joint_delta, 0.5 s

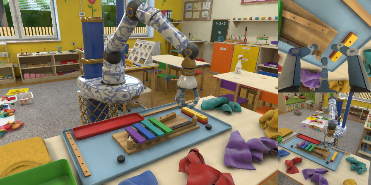R joints 8 38 21 92 -17 52 -62, 561 60 100, 0 -1 -100, 15 99 -1, 43, tips 0 -30 147, 25 15 146, -25 15 147. Torso joints 464. Base. Camera 1041 -669 466, -70 63 -34, 67 74 1

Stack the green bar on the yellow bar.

R643498488513505486355501t500500500i500500500m500500500 B500500500
